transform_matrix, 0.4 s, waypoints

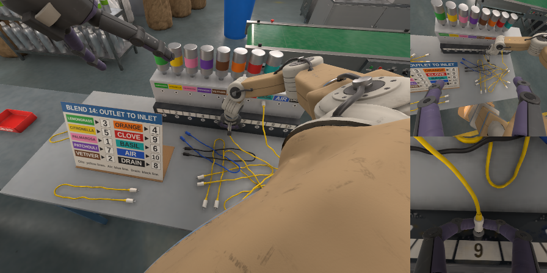R 380 -542 51, 18 -28 -94, 83 56 -1, 10, tips 0 -13 129, 0 13 130. L 366 -166 554, 11 -57 -82, -83 -51 25, 126, tips 0 75 146, 0 -74 147. Base. Head -45 52. Camera 69 -57 706, 43 -43 -79, -71 -71 0
right matrix: -0.528 0.830 0.181 0.380 0.781 0.558 -0.281 -0.542 -0.334 -0.007 -0.942 0.051; gripper: 0.010; thumb: 0.000 -0.013 0.129; index: 0.000 0.013 0.130
left matrix: 0.555 -0.825 0.106 0.366 -0.647 -0.508 -0.569 -0.166 0.523 0.247 -0.815 0.554; gripper: 0.126; thumb: 0.000 0.075 0.146; index: 0.000 -0.074 0.147
base: 0.000 0.000 0.000
head: -0.785 0.909

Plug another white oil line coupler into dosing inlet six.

right matrix: -0.529 0.829 0.183 0.388 0.779 0.560 -0.282 -0.553 -0.336 -0.006 -0.942 0.051; gripper: 0.000; thumb: 0.000 0.000 0.121; index: 0.000 -0.005 0.119
left matrix: 0.555 -0.825 0.106 0.365 -0.646 -0.508 -0.570 -0.165 0.524 0.247 -0.815 0.555
